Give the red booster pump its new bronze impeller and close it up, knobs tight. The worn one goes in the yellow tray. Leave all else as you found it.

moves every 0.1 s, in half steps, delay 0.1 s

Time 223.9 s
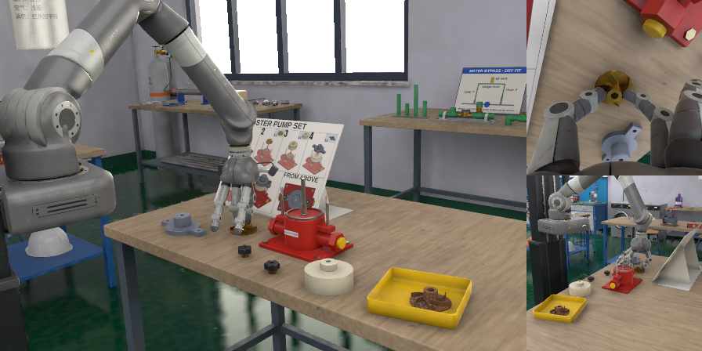C513 R484615607498600496468495405030t500472675i530619662m500526678r470625657e430470578

Rt500503500m500496500
R500500500500508500500t500504500
R500500500500516500500m500495500
R500500500500518500500t500504500m500495500
R500500500500516500500t500504500m500501500
R500500500m500501500
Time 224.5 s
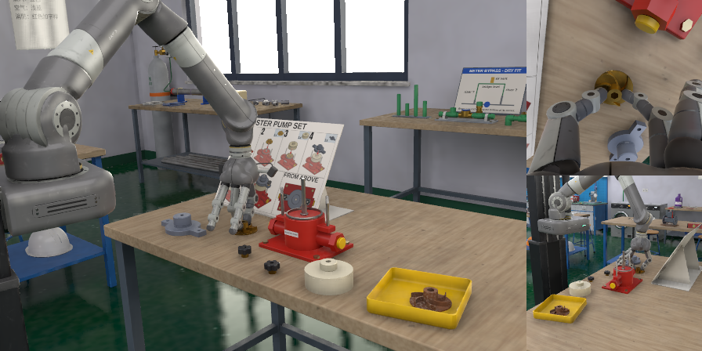C513 R484614607498600496458495410022t500477675i530619662m500522678r470625657e429470579

R500500500500502500500t500502499i500505495m500494498r500499501
Rt500507497i500502498m500484494r500494505
R500498498t500512495i500498501m500476491r500493506
R500488500t500514495i500495504m500477491r500492506
R502472500i500495504r500492506
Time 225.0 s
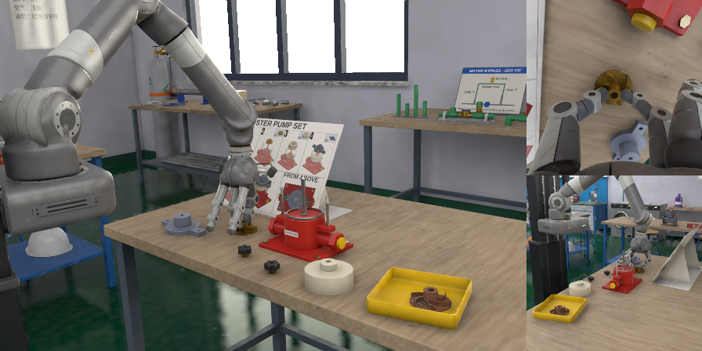C513 R484614607498600496456495411018t500478675i530615665m500520678r470619661e429470579

R506444496i500497502r500492506
R511420489500498500500i500497502m500478491r500492505
R521410480500496500500r500492505
R530410472500496500500i500497502r500492505
R539416465498496500500i500497502r500492505
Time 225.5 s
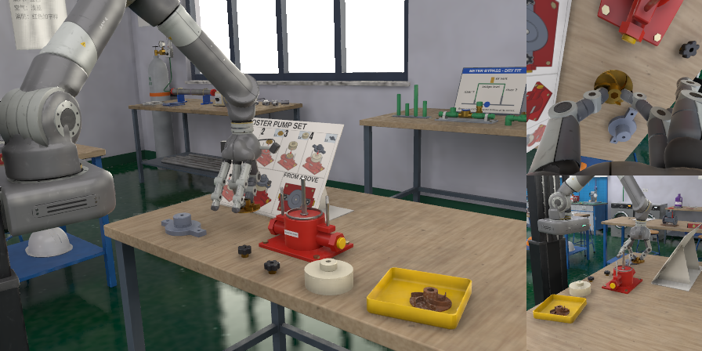C513 R487596604498600496457496410018t500478675i530609670m500520678r470607669e425461572

R545422458498496500500r500492505
R550430452r500492504
R556436448500498500500
R560442445500496500500
R562446445r500498501e527488466
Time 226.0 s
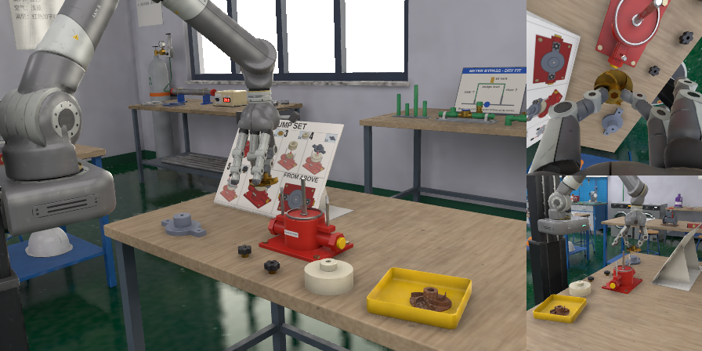C513 R501576591499600496460496408018t500479675i530606671m500520678r470596676e426452561

R564454443498496502500
R565460439
R565472439500496500500
R560486445
R543504461500498498500
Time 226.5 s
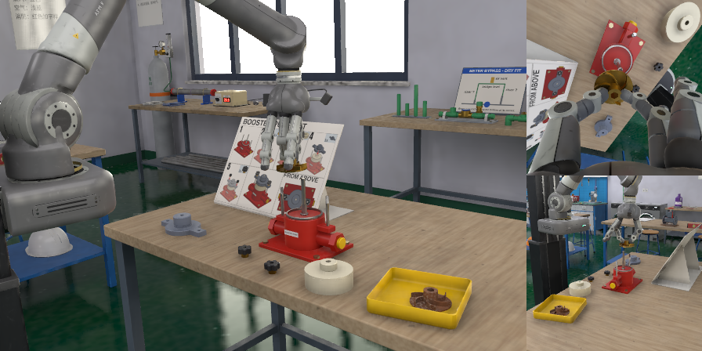C513 R518565574498600496464496407018t500479675i530606671m500520678r470595676e434451553

R524516478500496498500
R509512491
hold
hold
hold
hold
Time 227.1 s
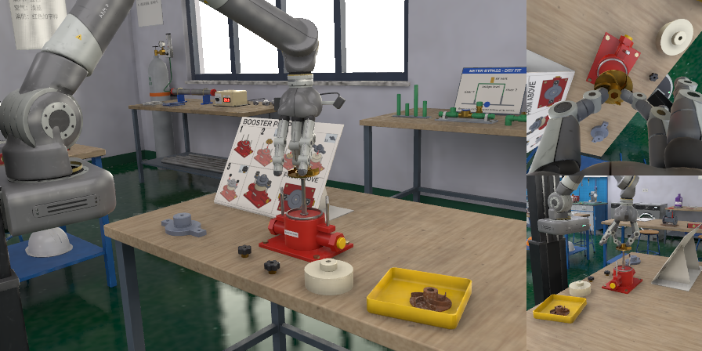C513 R523568570499600496465496406018t500479675i530606671m500520678r470595676e439453552

R498504500
R496510500
R496518500
R498526500
R502538500
